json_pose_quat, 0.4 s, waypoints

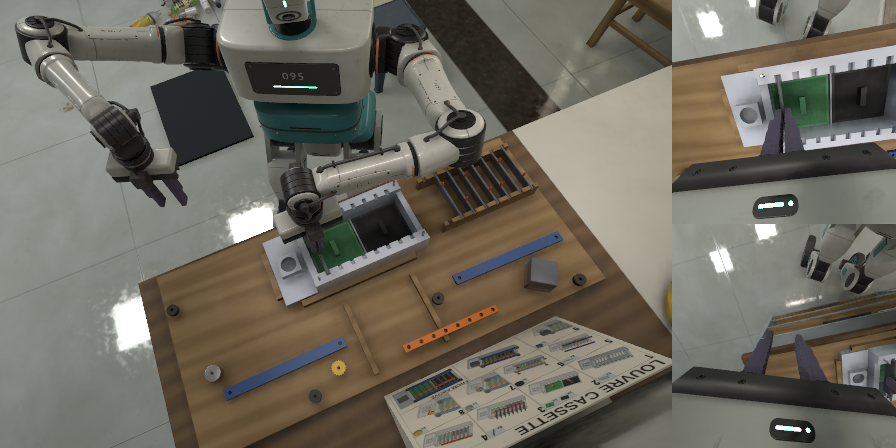R 391 -269 151, 0 0 -100, -13 99 0, 40. L 454 65 86, -1 0 -100, -48 88 1, 4. Base. Camera 843 216 1006, -43 -11 -89, -10 99 -7
{"right": {"position": [0.391, -0.269, 0.151], "rotation": [0.001, 0.065, -0.998, 0.001], "gripper": 0.040}, "left": {"position": [0.454, 0.065, 0.086], "rotation": [0.006, 0.246, -0.969, -0.002], "gripper": 0.004}, "base": [0.000, 0.000, 0.000]}

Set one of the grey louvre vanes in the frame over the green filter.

{"left": {"position": [0.454, 0.065, 0.072], "gripper": 0.000}, "base": [-0.001, 0.000, 0.000]}
